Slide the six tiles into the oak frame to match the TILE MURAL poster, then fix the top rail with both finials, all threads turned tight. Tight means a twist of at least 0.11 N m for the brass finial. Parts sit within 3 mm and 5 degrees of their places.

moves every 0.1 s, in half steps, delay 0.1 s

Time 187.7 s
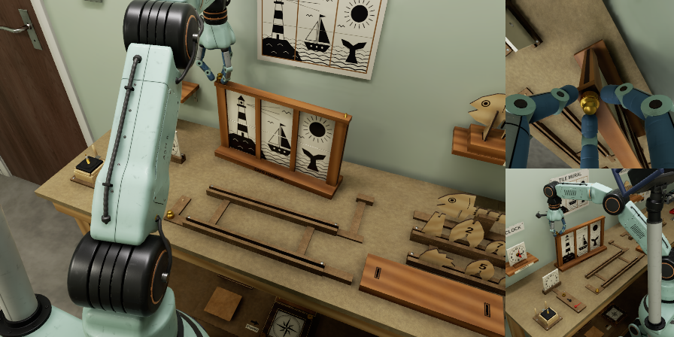C542 R477626485500600500600500503029t500477647i519511647m480511646e464563399

R500500500500492500500
R500500500500480500500
R500500500500462500500
R500500500500442500500
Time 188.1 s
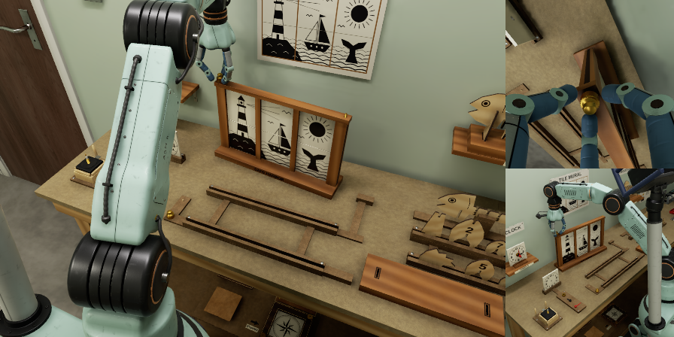C542 R477626485500600500598500518029t500477647i520511647m481511647e464563399

R500500500500420500500
R500500500500404500500t500501500
R500500500500398500500
R500500500500396500500
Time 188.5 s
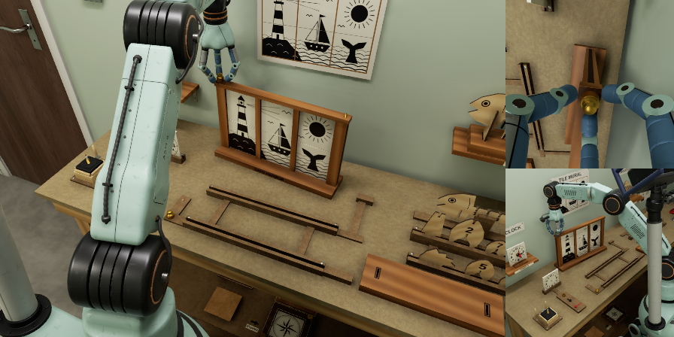C542 R477626485500600500565500576029t500478647i520511647m481511647e464563399

R500500500500396500500
R500500500500396500500
R500500500500396500500
R500500500500394500500
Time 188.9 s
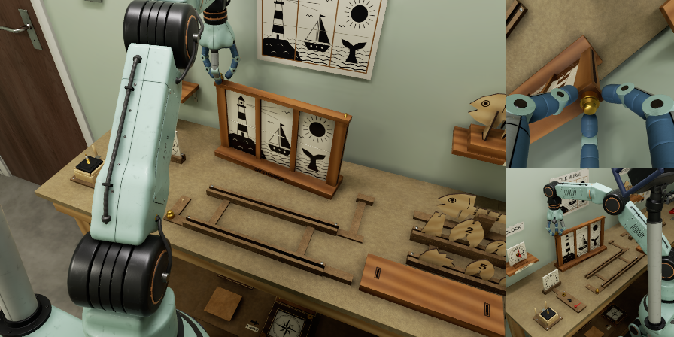C542 R477626485500600500492500600029t500478647i520511647m481511647e464563399

R500500500500396500500
R500500500500394500500
R500500500500396500500
R500500500500396500500
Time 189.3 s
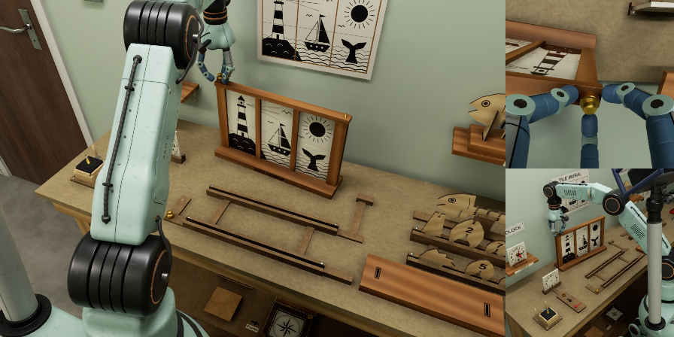C542 R477626485500600500424500565029t500478647i520511647m481511647e464563399

R500500500500396500500
R500500500503396500500
R500500500503396500500
R499500498500396500500t500503500i497499500m503498500
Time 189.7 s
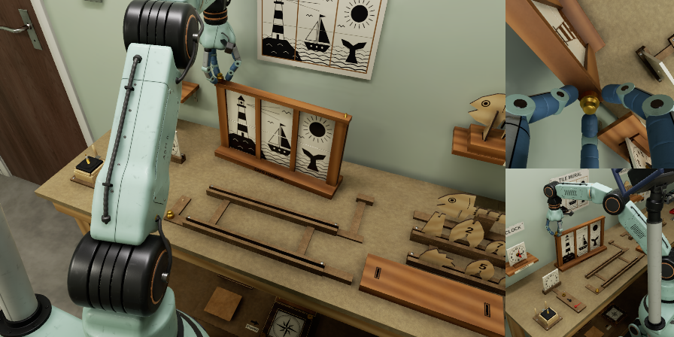C542 R477626485500600501400500492029t500478647i520511647m481511647e464563398

R500500500499396498500t500506500i495497500m505497500
R498500501500396500500m505497500
R500500500500404500500t500506500i495497500m506497500
R500500500502418499500t500502499i495497499m506497499
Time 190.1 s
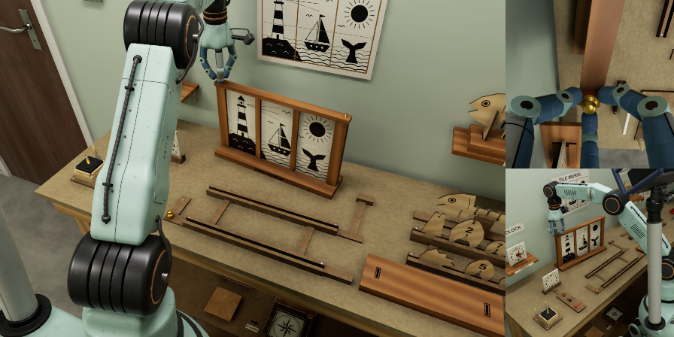C542 R477626485500600500433500426018t500483647i515509647m485508647e464563399

R500500500502440499500t500501499i495497499m502499499
R500500500500460500500t500505498i496497498m505498497
R500500500500486500500t500509496i492495495m509496495
R500500500500512500500i491494495m511495495
